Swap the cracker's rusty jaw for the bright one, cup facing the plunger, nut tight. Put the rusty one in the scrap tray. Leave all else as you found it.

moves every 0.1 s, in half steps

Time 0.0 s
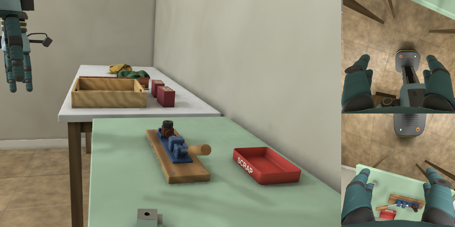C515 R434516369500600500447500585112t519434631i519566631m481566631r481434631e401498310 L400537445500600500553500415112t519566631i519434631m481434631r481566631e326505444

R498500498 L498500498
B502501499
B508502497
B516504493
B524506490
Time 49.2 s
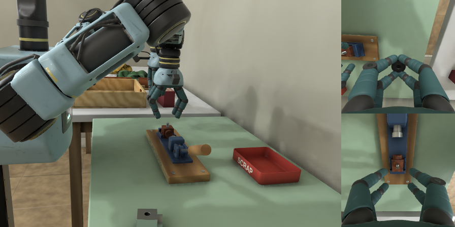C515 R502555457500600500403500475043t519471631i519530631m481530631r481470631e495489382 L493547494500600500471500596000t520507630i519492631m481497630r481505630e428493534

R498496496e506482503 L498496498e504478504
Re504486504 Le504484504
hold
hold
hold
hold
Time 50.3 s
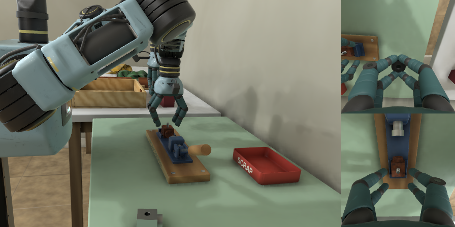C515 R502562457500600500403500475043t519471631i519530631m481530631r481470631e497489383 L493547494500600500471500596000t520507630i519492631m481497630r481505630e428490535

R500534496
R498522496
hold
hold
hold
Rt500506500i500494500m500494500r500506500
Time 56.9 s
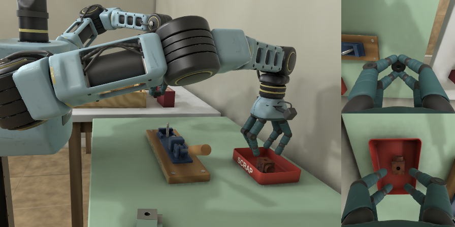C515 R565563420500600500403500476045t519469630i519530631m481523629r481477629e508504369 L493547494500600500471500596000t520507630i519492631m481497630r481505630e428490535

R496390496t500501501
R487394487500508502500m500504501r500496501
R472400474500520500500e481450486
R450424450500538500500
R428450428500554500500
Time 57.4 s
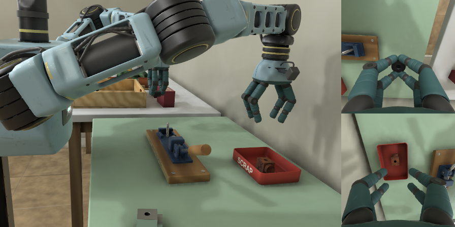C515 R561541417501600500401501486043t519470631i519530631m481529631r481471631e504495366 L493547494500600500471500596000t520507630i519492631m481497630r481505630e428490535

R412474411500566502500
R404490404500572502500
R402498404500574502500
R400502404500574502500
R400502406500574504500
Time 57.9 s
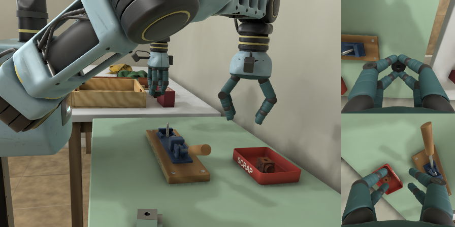C515 R545538400502600500405501531043t519470631i519530631m481529631r481471631e493487338 L493547494500600500471500596000t520507630i519492631m481497630r481505630e428490535

R400502404500574504500
R402502404500574504500e439534393
R402502406500574504500e443558396
R402502406498574504500e444574402
R402502406498574502500e442588410
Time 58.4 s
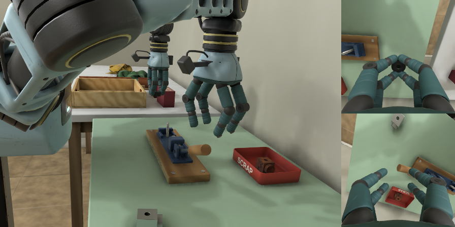C515 R522538378501600501439500579043t519470631i519530631m481529631r481471631e480495314 L493547494500600500471500596000t520507630i519492631m481497630r481505630e428490535

R402500406498574502500e439594421
R404504408498574502500e440606431
R415522419498566504500
R430544432498554504500
R452564456498536502500
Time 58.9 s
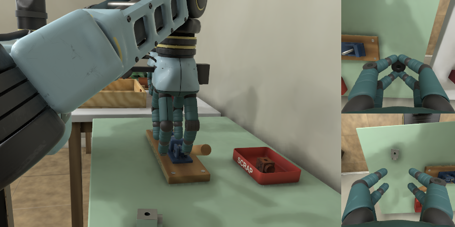C515 R503541359501600501484499599043t519470631i519530631m481529631r481471631e467518300 L493547494500600500471500596000t520507630i519492631m481497630r481505630e428490535

R472574476498520502500
R485578491
R494576497
R496566498
R498552500
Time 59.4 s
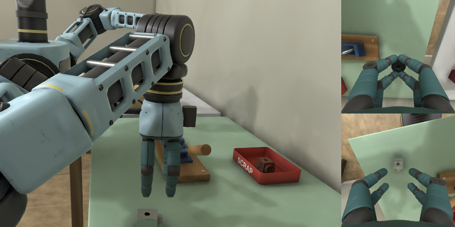C515 R500557356500600500493500600043t519470631i519530631m481529631r481471631e460530297 L493547494500600500471500596000t520507630i519492631m481497630r481505630e428490535

R498532500
hold
hold
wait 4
R498498502
hold
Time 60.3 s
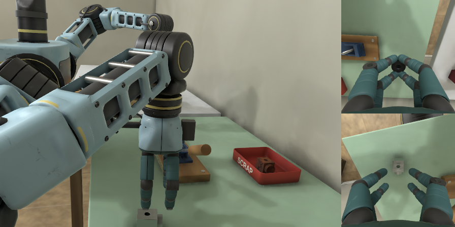C515 R500561356500600500493500600043t519470631i519530631m481529631r481471631e459532297 L493547494500600500471500596000t520507630i519492631m481497630r481505630e428490535

hold
hold
R500512500500502500500
R502526502e494494499
R504538502
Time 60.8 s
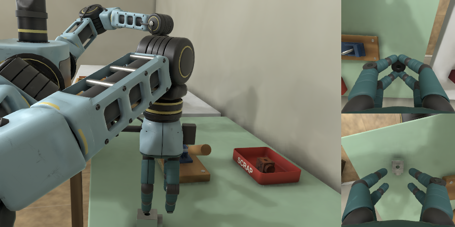C515 R500563356500600500494500600043t519470631i519530631m481529631r481471631e459532297 L493547494500600500471500596000t520507630i519492631m481497630r481505630e428490535

R504542502
R502540500
R500536500
R498530500
R498526500
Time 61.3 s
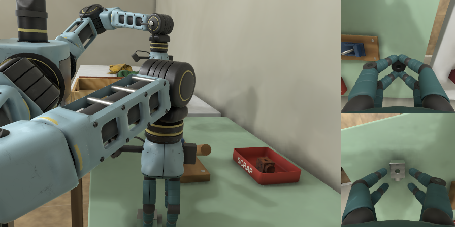C515 R501572357500600500494500600043t519470631i519530631m481529631r481471631e457532297 L493547494500600500471500596000t520507630i519492631m481497630r481505630e428490535

R498516500
R498508500
hold
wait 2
Rt500512500i500489500m500488500r500512500
hold
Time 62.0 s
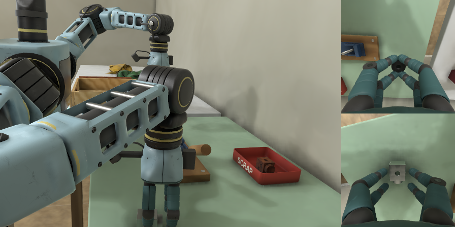C515 R501573357500600500494500600040t519472631i519528631m481528631r481472631e456533297 L493547494500600500471500596000t520507630i519492631m481497630r481505630e428490535

Rt500512500i500488500m500488500r500512500
Rt500503499i500496499m500496499r500504499
Rt500514493i500477490m500480491r500520491
Rt500525486i500462478m500467479r500533479
R498490500t500527486i500461476m500467478r500533478
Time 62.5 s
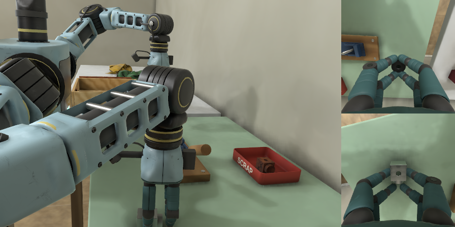C515 R501573356500600500494500600024t519481630i519521631m481506625r481494626e456533297 L493547494500600500471500596000t520507630i519492631m481497630r481505630e428490535

R498474500t500529486i500458474m500475483r500525483
R498456500500492500500t500529485i500456471m500474482r500526482
R498442500500476500500t500530485
R498424500500454500500
R498406500500432500500
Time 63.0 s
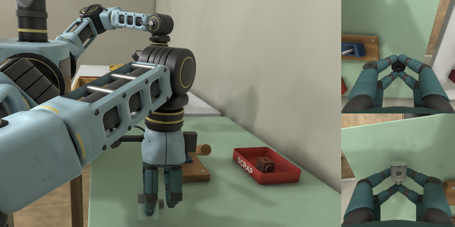C515 R501565356500600500482500598023t519482630i519521631m481505625r481495625e458531297 L493547494500600500471500596000t520507630i519492631m481497630r481505630e428490535

R498394504500416500500t500528486i500457472m500475482r500525482
R499390508500404500500
R498406524500392500500i500458473m500476483r500524483
R500434548500380500500
R502466572498370500500
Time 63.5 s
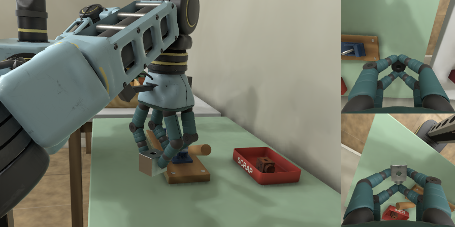C515 R502544360500600500422500562023t519482630i519521631m481505625r481495625e466520299 L493547493500600500471500596000t520507630i519492631m481497630r481505630e428490535

R503486588500366500500e557428537
R504496596500364500500t500527487i500458474m500476484
R504500598500364500500
R502502598500364500500
R502502598502366500500e562448565
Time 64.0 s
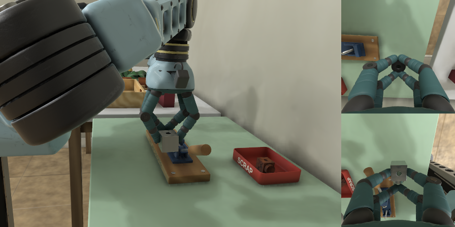C515 R503543379500600499405500468023t519482630i519521631m481505626r481495625e479505309 L493547494500600500471500596000t520507630i519492631m481497630r481505630e428490535

R502502598502366500500e560456569
R504502598502366500500e558462573
R504502598502364500500e559472579
R504502596502364500500e557480582
R504502596502364500500e553486586
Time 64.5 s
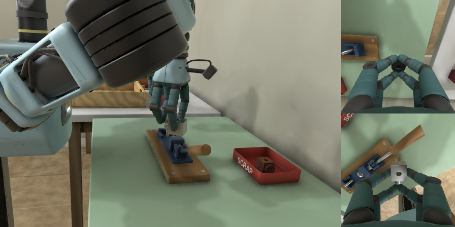C515 R504543400500600499476499403023t519482630i519521631m481505626r481495625e492497326 L493547494500600500471500596000t520507630i519492631m481497630r481505630e428490535

R504502596502364500500e552494588
R504502598502364500500e548500590
R504502598502364500500e544506593
R504502598502366500500e538510593
R504502596502366500500e532514594
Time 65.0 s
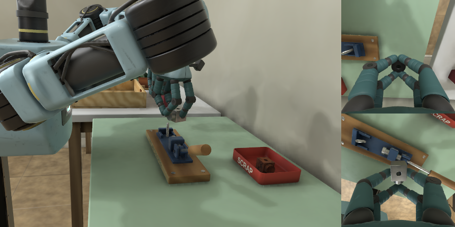C515 R505544421499600499569500428023t519482630i519521631m481505626r481495625e502497346 L493547494500600500471500596000t520507630i519492631m481497630r481505630e428490535

R506502594502366500500e526518594
R506502592502368500500e520520593
R505510582504382498500e515522581
R503522566504406498500t500526488i500458473m500477484r500523484
R502534542502438498500
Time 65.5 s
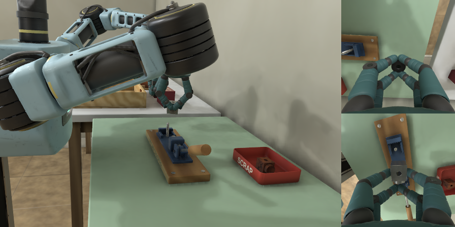C515 R506546440500600499599501510023t519482630i519521631m481505626r481495625e506501364 L493547494500600500471500596000t520507630i519492631m481497630r481505630e428490535

R502538520502468498500
R500532506
hold
hold
hold
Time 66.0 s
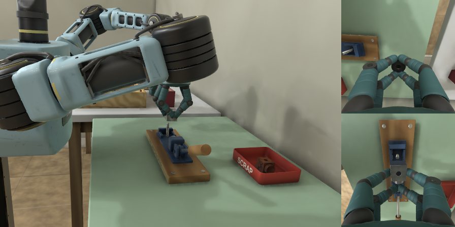C515 R506552443500600500597500524023t519481630i519521631m481505626r481495625e507504367 L493547494500600500471500596000t520507630i519492631m481497630r481505630e428490535

hold
hold
R500498496
hold
R500498494
hold
R498498496
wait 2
